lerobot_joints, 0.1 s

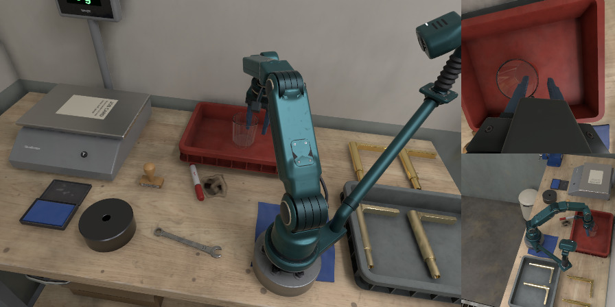R joints 23 41 68 -2 62 38, 341 -199 89, 12 -9 -99, -86 -50 -6, 40. Camera -168 326 641, 56 -48 -68, -61 -79 5
{"j1.pos": 23.4, "j2.pos": 41.5, "j3.pos": 68.2, "j4.pos": -2.1, "j5.pos": 61.9, "j6.pos": 37.7, "grip.pos": 50}

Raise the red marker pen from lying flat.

{"j1.pos": 23.0, "j2.pos": 39.1, "j3.pos": 65.4, "j4.pos": -2.1, "j5.pos": 67.0, "j6.pos": 37.8, "grip.pos": 50}
